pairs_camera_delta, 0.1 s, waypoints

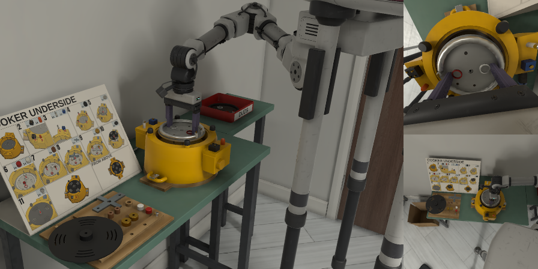R -62 -24 1374, -4 91 41, -84 -25 49, 87. Base. Camera 1447, 4 -91 -41

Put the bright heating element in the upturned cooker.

position x=-1 y=+2 z=+0 rotation rx=-0.4 ry=+0.4 rz=+0.0 grip=-10 | base forward=+0 left=+0 turn_left=+0.0
